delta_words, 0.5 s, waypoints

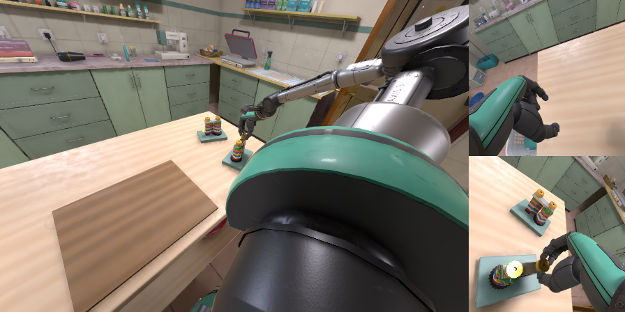R 93 370 607, 0 100 0, -48 0 87, 19, tips 15 30 124, 24 65 125, 6 62 125, -10 43 56, -22 42 51. L -576 295 -112, 12 97 22, 87 0 -49, 31, tips 15 -15 124, 15 -79 125, 6 -44 74, -10 -40 66, -21 -39 60. Base. Head -61 36. Camera 1295, 8 63 77, 99 -12 0

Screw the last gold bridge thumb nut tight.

R left 1 near 1 ccw 7 open 5t500497500i500502500m500503500r500500500l501499500 L right 0 tipaway 0 open 1m500500500r500500500l500500500 B500500500 E501500
